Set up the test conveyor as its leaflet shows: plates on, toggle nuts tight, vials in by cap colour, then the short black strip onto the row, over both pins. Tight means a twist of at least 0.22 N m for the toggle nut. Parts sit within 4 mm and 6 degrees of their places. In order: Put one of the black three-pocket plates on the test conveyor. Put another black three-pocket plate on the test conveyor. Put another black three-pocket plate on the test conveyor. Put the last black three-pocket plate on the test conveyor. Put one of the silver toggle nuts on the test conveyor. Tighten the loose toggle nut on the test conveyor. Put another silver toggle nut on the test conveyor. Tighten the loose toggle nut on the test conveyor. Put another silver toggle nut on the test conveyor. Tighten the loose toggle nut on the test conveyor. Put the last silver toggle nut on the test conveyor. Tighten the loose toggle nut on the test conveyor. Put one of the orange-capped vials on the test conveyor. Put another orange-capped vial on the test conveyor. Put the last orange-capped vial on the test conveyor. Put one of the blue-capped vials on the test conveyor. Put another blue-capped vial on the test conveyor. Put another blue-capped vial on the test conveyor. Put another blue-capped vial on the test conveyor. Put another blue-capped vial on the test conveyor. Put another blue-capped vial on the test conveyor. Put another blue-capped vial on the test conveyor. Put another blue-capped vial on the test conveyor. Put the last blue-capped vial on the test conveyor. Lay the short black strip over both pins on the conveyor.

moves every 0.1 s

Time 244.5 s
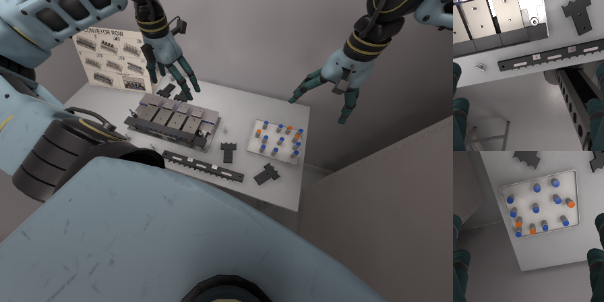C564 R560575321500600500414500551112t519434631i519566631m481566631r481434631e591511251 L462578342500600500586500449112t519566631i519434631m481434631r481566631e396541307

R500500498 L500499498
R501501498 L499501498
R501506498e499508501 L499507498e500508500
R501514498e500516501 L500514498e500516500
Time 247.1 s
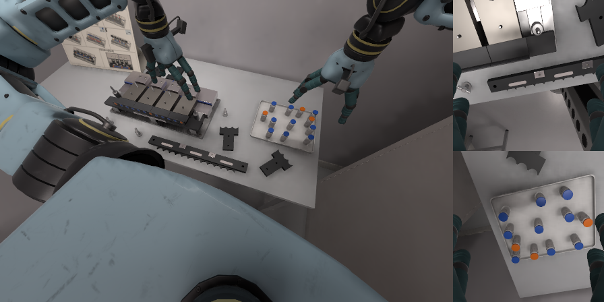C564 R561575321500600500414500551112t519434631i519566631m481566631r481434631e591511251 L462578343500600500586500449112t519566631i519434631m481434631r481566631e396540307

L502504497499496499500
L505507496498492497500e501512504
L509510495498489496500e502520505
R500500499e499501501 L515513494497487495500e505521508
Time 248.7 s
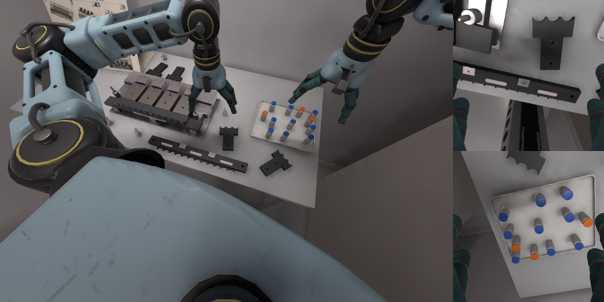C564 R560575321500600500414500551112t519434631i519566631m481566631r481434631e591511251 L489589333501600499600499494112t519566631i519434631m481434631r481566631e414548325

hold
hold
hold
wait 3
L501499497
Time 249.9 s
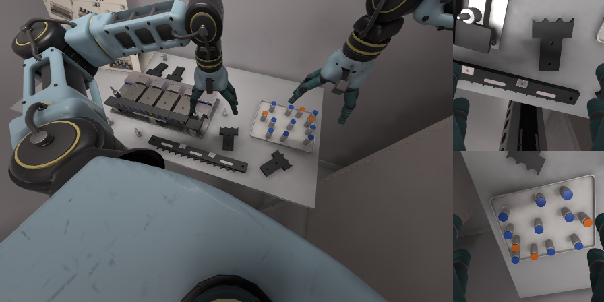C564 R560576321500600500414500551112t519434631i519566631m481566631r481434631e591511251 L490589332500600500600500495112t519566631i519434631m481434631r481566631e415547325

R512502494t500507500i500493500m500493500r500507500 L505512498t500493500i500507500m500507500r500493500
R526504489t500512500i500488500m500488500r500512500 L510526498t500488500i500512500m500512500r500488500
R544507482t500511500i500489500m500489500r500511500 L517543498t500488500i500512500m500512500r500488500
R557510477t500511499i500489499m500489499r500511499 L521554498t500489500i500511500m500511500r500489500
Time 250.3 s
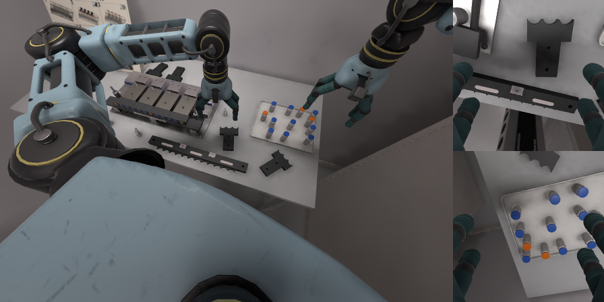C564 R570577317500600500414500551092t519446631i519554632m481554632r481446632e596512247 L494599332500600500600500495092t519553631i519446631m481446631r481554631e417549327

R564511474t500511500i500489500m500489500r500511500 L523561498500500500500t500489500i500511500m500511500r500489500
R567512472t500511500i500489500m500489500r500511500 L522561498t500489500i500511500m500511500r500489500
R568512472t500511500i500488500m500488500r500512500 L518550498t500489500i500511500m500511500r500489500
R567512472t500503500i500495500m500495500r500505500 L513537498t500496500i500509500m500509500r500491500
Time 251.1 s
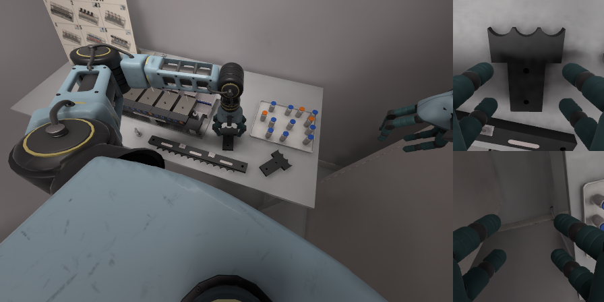C564 R613585301499600500414499551038t519472630i519526630m481526630r481474630e613521225 L502623332500600500600500496055t519535631i519464631m481464631r481536631e426559330

R521503491500500499500 L499500499t500492499i500512499m500512499r500488499
R509501496 Lt500502500i500498500m500498500r500502500
hold
hold
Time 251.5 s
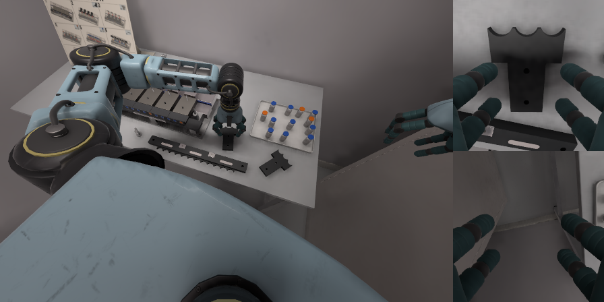C564 R617586299500600500414500551057t519463631i519536631m481536631r481464631e614522223 L502623332500600500600500496055t519536631i519465631m481465631r481535631e426559330

hold
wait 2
R499499498 L499499500
hold
hold
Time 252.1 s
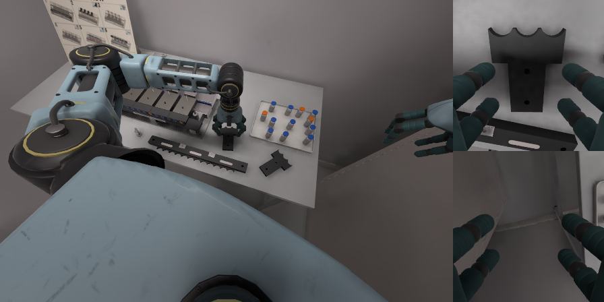C564 R617586299500600500414500551057t519463631i519536631m481536631r481464631e614522223 L502623332500600500600500496057t519537631i519464631m481464631r481536631e426559330

R499499499
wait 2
R499499499 L498507492
L498515484e501503500
L497520481
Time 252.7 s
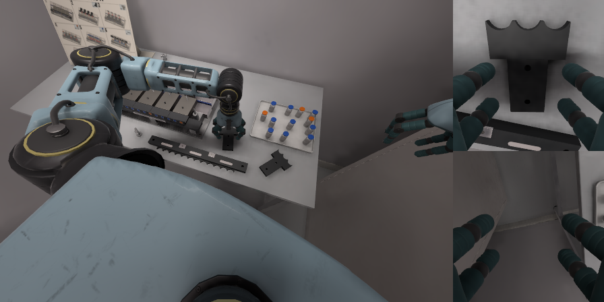C564 R617586299500600500414500551057t519463631i519536631m481536631r481464631e614522223 L502626329500600500600500496057t519537631i519463631m481463631r481537631e426560330

L498520484
L498519489
L499517494
L499511497
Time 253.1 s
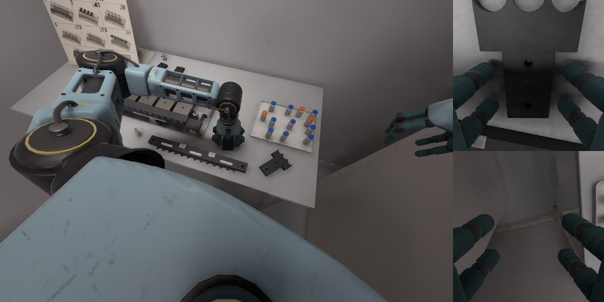C564 R617586299500600500414500551057t519463631i519536631m481536631r481464631e614522223 L501632326500600500600500496057t519537631i519463631m481463631r481537631e426562330

L499505499
hold
hold
Lt500494500i500506500m500506500r500494500
Lt500497500i500504500m500504500r500496500
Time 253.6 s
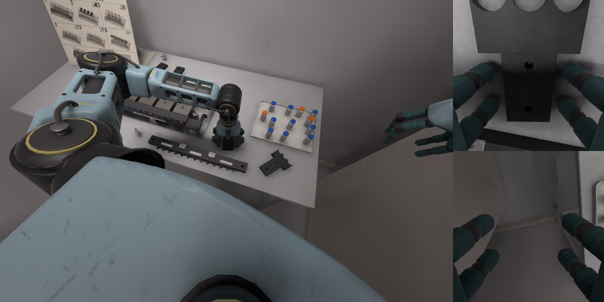C564 R617586299500600500414500551057t519463631i519536631m481536631r481464631e614522223 L501633326500600500600500496055t519535631i519464631m481464631r481536631e426563329

Lt500488498i500519497m500519497r500481497
Lt500495500i500505500m500505500r500495500
Lt500496500i500504500m500504500r500500501
Lt500492498i500513497m500513497r500486497
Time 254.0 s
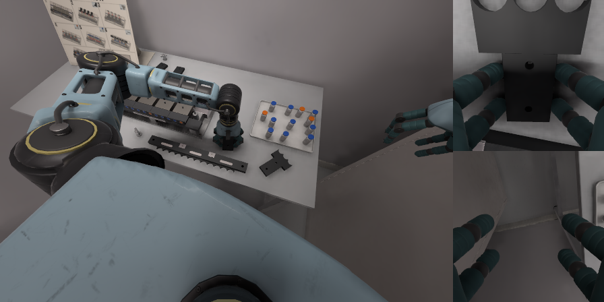C564 R617586299500600500414500551057t519463631i519536631m481536631r481464631e614522223 L501633326500600500600500496042t519529631i519472631m481471631r481530631e426563329

Lt500481494i500530489m500530489r500469489
Lt500471488i500542478m500543478r500456477
Lt500472489i500542478
Lt500473490i500541479r500458479
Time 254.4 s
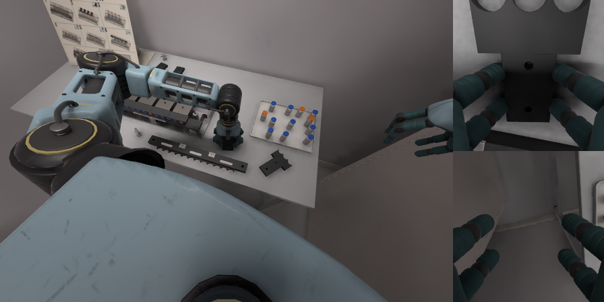C564 R617586299500600500414500551057t519463631i519536631m481536631r481464631e614522223 L501633326500600500600500496037t519527630i519473630m481473631r481527631e426563329

Lt500474490m500541479r500459479
Lt500475491i500540480m500540480r500460480
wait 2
L499485499
L497469501
L488451506i500539481m500539481r500461481
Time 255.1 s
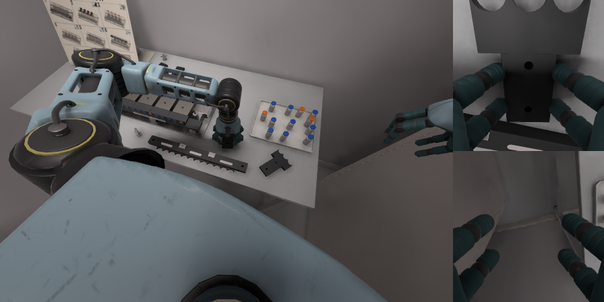C564 R617586299500600500414500551057t519463631i519536631m481536631r481464631e614522223 L500627326500600500600500496037t519527630i519473630m481473631r481527631e425561329

L477440512
L467435517
L460437521
L450453526
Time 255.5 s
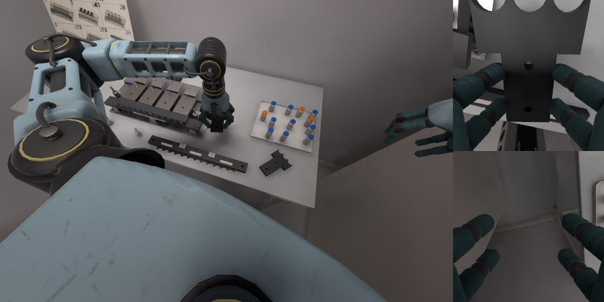C564 R617586299500600500414500551057t519463631i519536631m481536631r481464631e614522223 L489606332501600500600499496037t519527630i519473630m481473631r481527631e415553325

L441472532500497501500
L434487536500485501500
L431495537500471501500
L433498535500455501500
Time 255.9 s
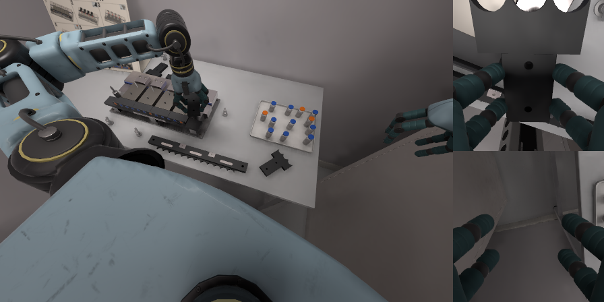C564 R617586299500600500414500551057t519463631i519536631m481536631r481464631e615522223 L467601345501600500599499517037t519527630i519473630m481473631r481527631e400548313

L438499533500444501500
L442499531500438501500
L443499531501436501500
L443499530501435501500
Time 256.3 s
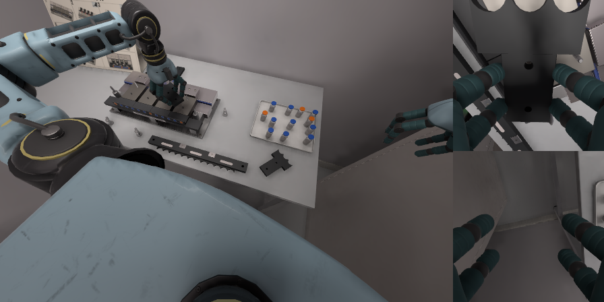C564 R617586299500600500414500551057t519463631i519536631m481536631r481464631e615522223 L447601356501600499563500578037t519527630i519473630m481473631r481527631e393545303

L443499530501435501500e492499488
L443499530500435501500e495502494
L443499530500435501500t500476492
L443499530500435501500
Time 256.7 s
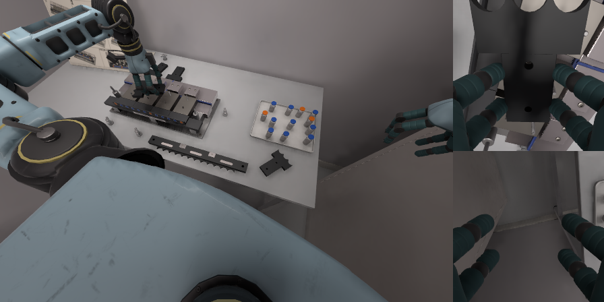C564 R617586299500600500414500551057t519463631i519536631m481536631r481464631e615522223 L428601367501600499490501599037t519527630i519473630m481473631r481527631e391545300

L443499530501435502500
L444499530501435502500
L445500529501436502500
L450503526501442501500
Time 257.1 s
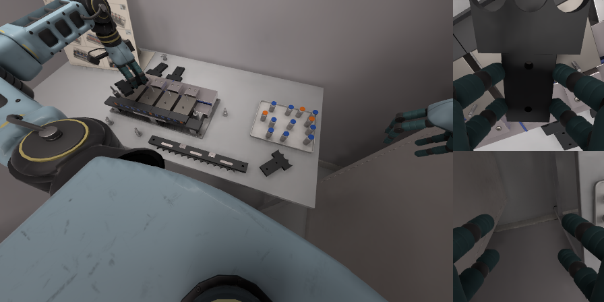C564 R617586299500600500414500551057t519463631i519536631m481536631r481464631e615522223 L409601377501600499424501565037t519527630i519473630m481473631r481527631e392545302

L458508521501451501500
L472516513501467501500
L485521506501482501500
L495516502
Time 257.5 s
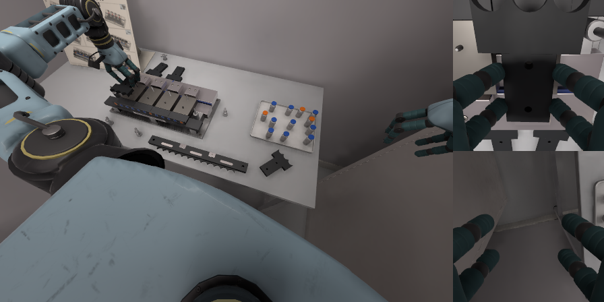C564 R617586299500600500414500551057t519463631i519536631m481536631r481464631e615522223 L400607382501600500405501532037t519527630i519473630m481473631r481527631e395547305

hold
L500501499
hold
L500499498500500501500
hold
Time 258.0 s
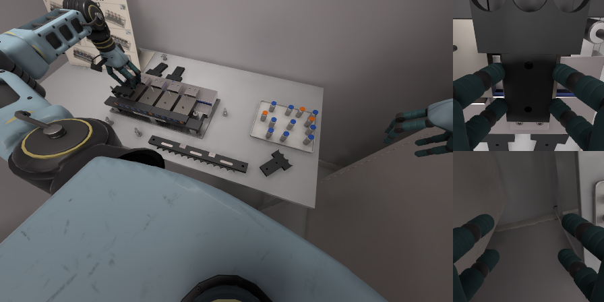C564 R617586299500600500414500551057t519463631i519536631m481536631r481464631e615522223 L399608382500600500405500532037t519527630i519473630m481473631r481527631e395547306

hold
L500499499
L499499498
L498500498
L499501497
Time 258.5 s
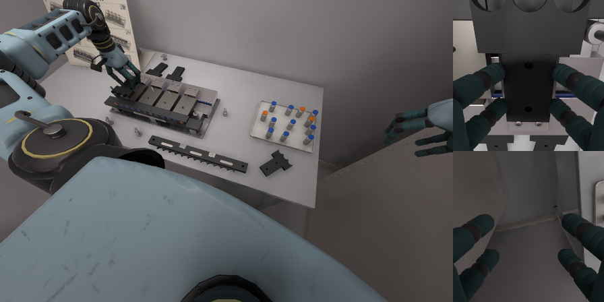C564 R617586299500600500414500551057t519463631i519536631m481536631r481464631e615522223 L399609382500600500405500532037t519527630i519473630m481473631r481527631e395547306

L500502498
L500503498
L500504499
L500505499
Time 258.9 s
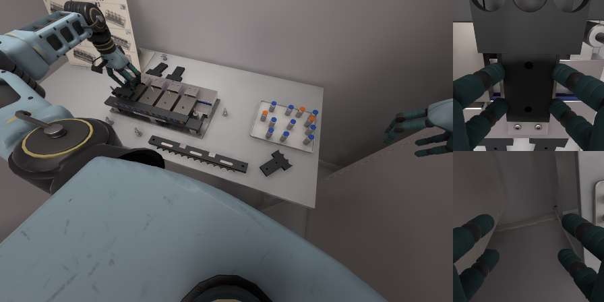C564 R617586299500600500414500551057t519463631i519536631m481536631r481464631e615522223 L399610382500600500405500532037t519527630i519473630m481473631r481527631e395547306

L500505499
L501505498
L501505498
L501505498
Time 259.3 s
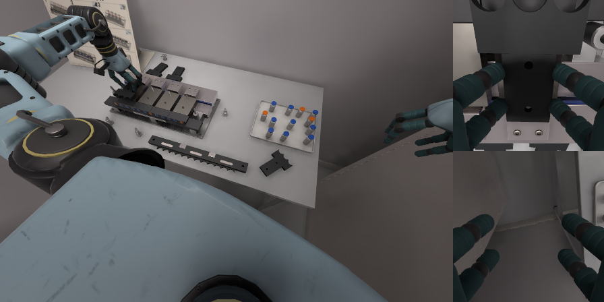C564 R617586299500600500414500551057t519463631i519536631m481536631r481464631e615522223 L399612382500600500405500532037t519527630i519473630m481473631r481527631e395547306

L500505499
L500505499
L500505499
L500505498
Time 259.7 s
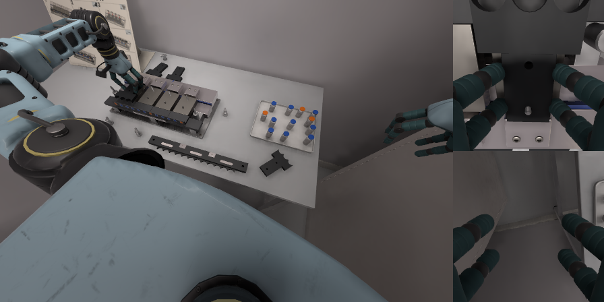C564 R617586299500600500414500551057t519463631i519536631m481536631r481464631e615522223 L399615382500600500405500532037t519527630i519473630m481473631r481527631e395547306

L500505499
L501503499
hold
hold
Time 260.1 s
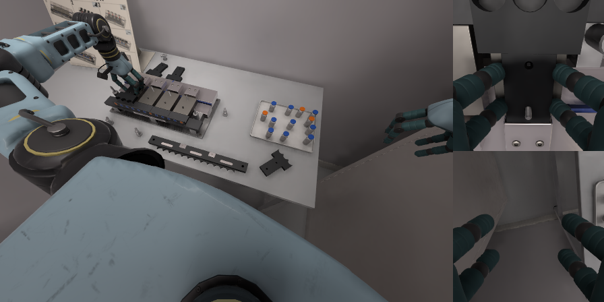C564 R617586299500600500414500551057t519463631i519536631m481536631r481464631e615522223 L399616382500600500405500531037t519527630i519473630m481473630r481527631e395548307

L500501499
hold
L500499499
hold
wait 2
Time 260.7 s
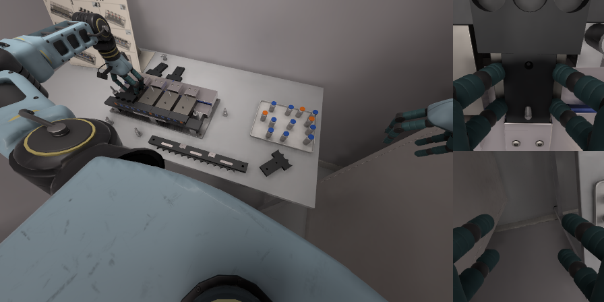C564 R617586299500600500414500551057t519463631i519536631m481536631r481464631e615522223 L399616382500600500405500532037t519527630i519473630m481473630r481527631e395548306

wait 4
Lt500478493i500538482m500538482r500462482
Lt500489498i500520494m500520494r500480494
Lt500501500i500499500m500499500r500501500
Lt500502500i500498500m500498500r500502500
Lt500504500i500496500m500496500r500504500
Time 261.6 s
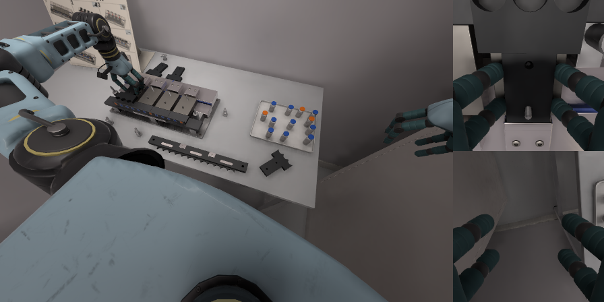C564 R617586299500600500414500551057t519463631i519536631m481536631r481464631e615522223 L399616382500600500405500532042t519529630i519471631m481471631r481529631e395548306

Lt500507500i500493500m500493500r500507500
Li500493500m500492500r500507500
Lm500495500r500505500
Lt500501500r500502500
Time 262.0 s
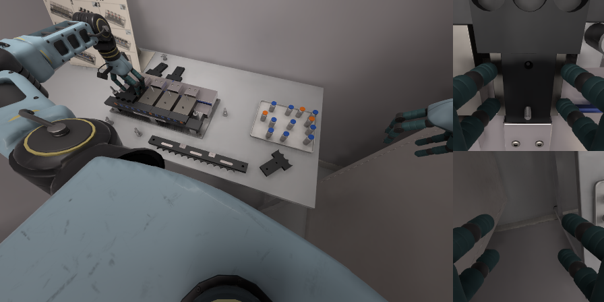C564 R617586299500600500414500551057t519463631i519536631m481536631r481464631e615522223 L399616382500600500405500532055t519536630i519465631m481464631r481535631e395548306

L500491498t500500501
L501479498
L509465495
L522455489
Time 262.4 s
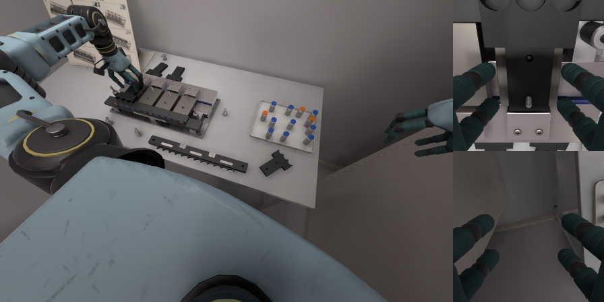C564 R617586299500600500414500551057t519463631i519536631m481536631r481464631e615522223 L399610382500600500405500532056t519536631i519464631m481464631r481536631e394547305

L536451482500499500500
L548452476
L553456474
L553459474
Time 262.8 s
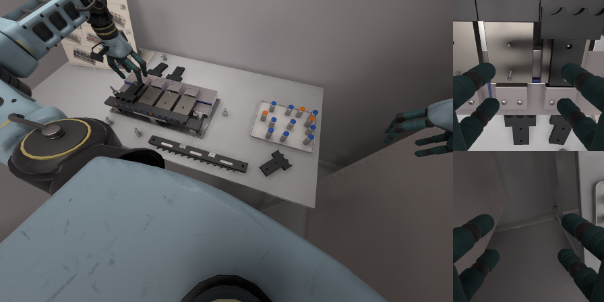C564 R617586299500600500414500551057t519463631i519536631m481536631r481464631e615522223 L414594375499600501405499531056t519536631i519464631m481464631r481536631e392544301

L546465477
L536472482
L523482488
L512491493
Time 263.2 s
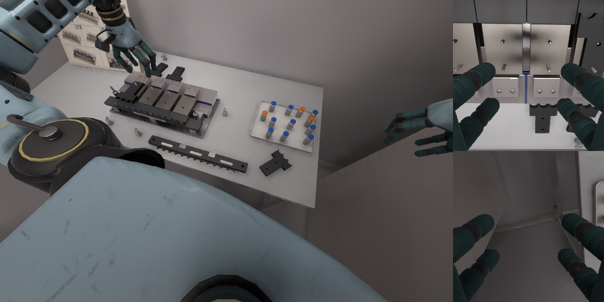C564 R617586299500600500414500551057t519463631i519536631m481536631r481464631e615522223 L427584369499600501405499531056t519536631i519464631m481464631r481536631e392544302

hold
hold
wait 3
L501499498
hold
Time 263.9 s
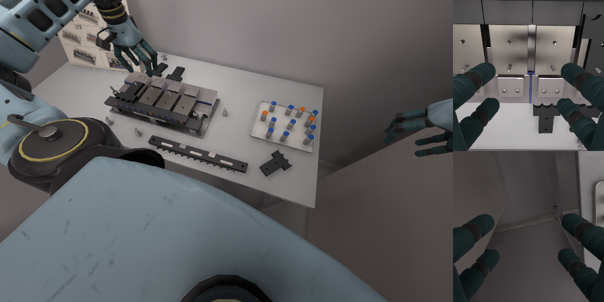C564 R617586299500600500414500551057t519463631i519536631m481536631r481464631e615522223 L428583368500600500405500531056t519536631i519464631m481464631r481536631e393544302

hold
hold
hold
B500504500
B501512500
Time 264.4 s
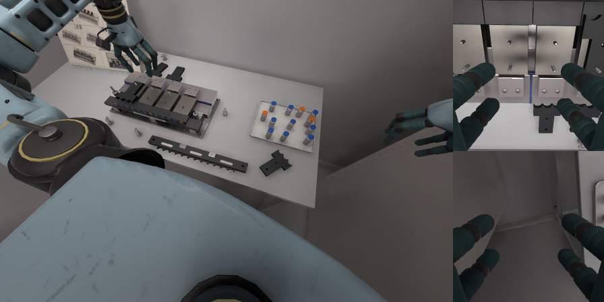C564 R617586299500600500414500551057t519463631i519536631m481536631r481464631e614522223 L428583368500600500405500531056t519536631i519464631m481464631r481536631e392544303

B502520500
B503527501
B504534501
B504541501
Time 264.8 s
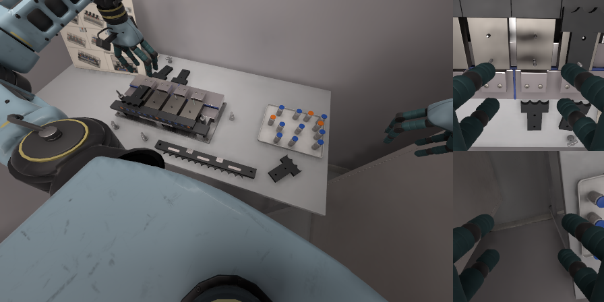C564 R617586300500600500414500551057t519463631i519536631m481536631r481464631e614522223 L428583369500600500405500531056t519536631i519464631m481464631r481536631e392544303

B504547500
B505552500
B506556501
B506559501
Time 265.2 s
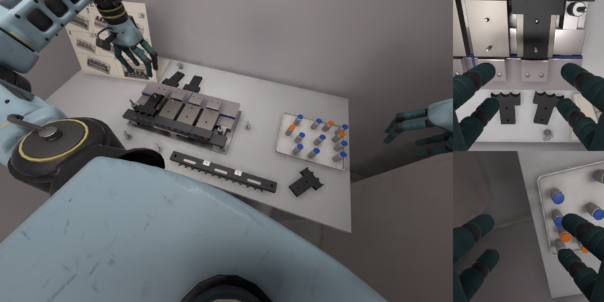C564 R617586299500600500414500551057t519463631i519536631m481536631r481464631e614522223 L428583368500600500405500531056t519536631i519464631m481464631r481536631e392544303

B506562501
B506564501
B506564501
B506564501
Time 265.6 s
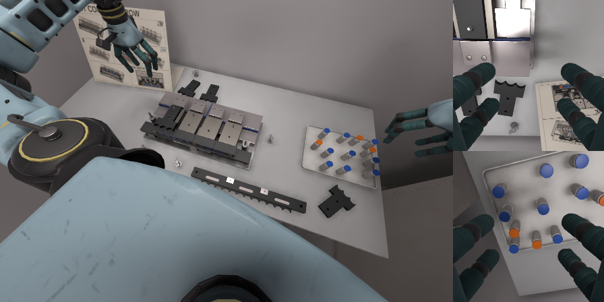C564 R617586299500600500414500551057t519463631i519536631m481536631r481464631e615522223 L428583368500600500405500531056t519536631i519464631m481464631r481536631e393544302

B506563501
B506561501
B506558501
B505553501
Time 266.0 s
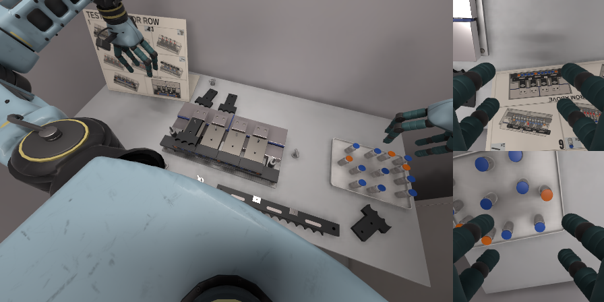C564 R617586299500600500414500551057t519463631i519536631m481536631r481464631e615522223 L428583368500600500405500531056t519536631i519464631m481464631r481536631e393544302

B504548501
B504543501
B504537500
B503530500
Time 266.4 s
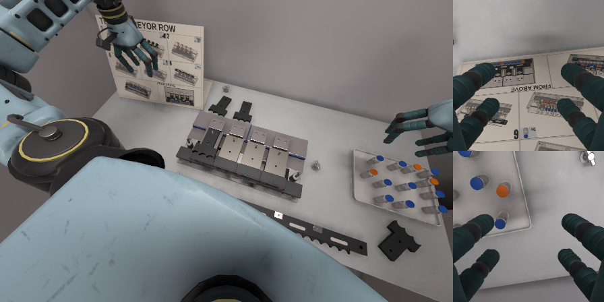C564 R618585299500600500414500551057t519463631i519536631m481536631r481464631e615522222 L429583368500600500405500531056t519536631i519464631m481464631r481536631e393544302

B502523500
B502515501
B501507500
hold
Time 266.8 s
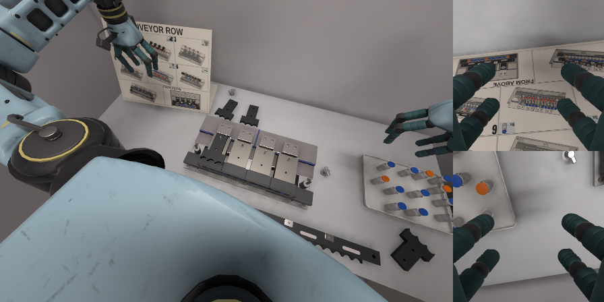C564 R618586299500600500414500551057t519463631i519536631m481536631r481464631e616522222 L429583368500600500405500531056t519536631i519464631m481464631r481536631e393544302

hold
hold
hold
R500500484 L508500500500512500500t500501500m500499500r500501500
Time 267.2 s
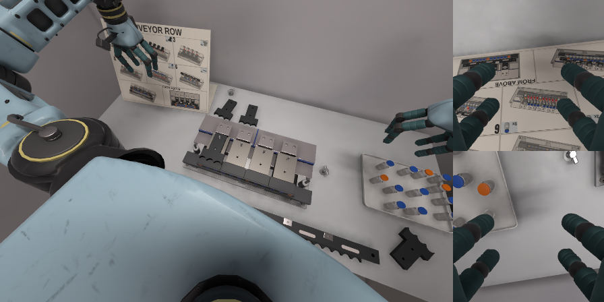C564 R617586299500600500414500551057t519463631i519536631m481536631r481464631e614522223 L428583368500600500405500531056t519536631i519464631m481464631r481536631e392544303

R502502466e511513467 L520499500500525500500
R505503443e513518445 L534498499500542500500
R507504428e512530431 L544498498500553500500t500501500
R507504420e505535424 L549498498500560499500
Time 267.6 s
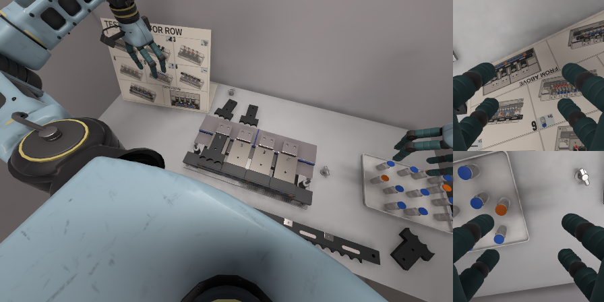C564 R619586284500600501414500551058t519463631i519537631m481537631r481464631e619527206 L438583369500600500426500567057t519537631i519464631m481463631r481536631e396545307

R506504421e498541427 L551499499500563499500
R504504434 L551499500500564499500
R503503450 L551500500500565500500
R501502471 L551500501501565500500
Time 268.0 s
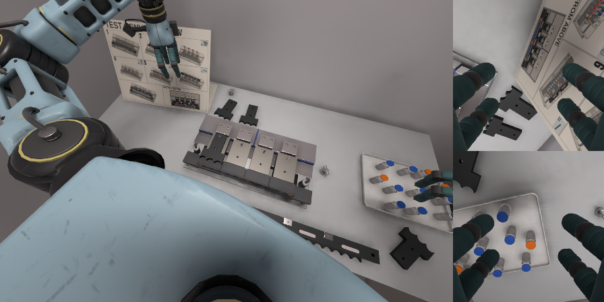C564 R620588261500600502414499551058t519463631i519537631m481537631r481463631e617541184 L456583369500600499493501600057t519537631i519464631m481463631r481536631e404547317

L550500501501565499500
R500500495 L550499501500564499500
L550500500500564499500
L551502500500564499500e535502521
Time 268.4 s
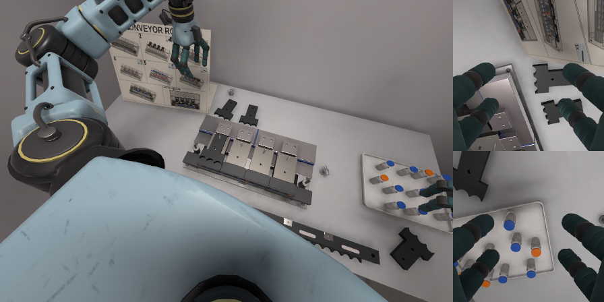C564 R621588257500600500414500551058t519463631i519537631m481537631r481463631e616543181 L473583370500600500566500575057t519537631i519464631m481463631r481536631e415550326

L551506499500565499500
L551518500501565499500
L551532500501563499500
L553544500501554500500
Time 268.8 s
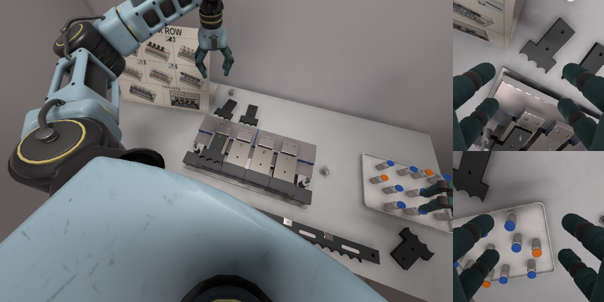C564 R621588257500600500414500551058t519463631i519537631m481537631r481463631e616543181 L491588370500600499600500507057t519537631i519464631m481463631r481536631e427551332

L556550500501542499500
L559552500501525499500
L559553500
L558552500501503499500
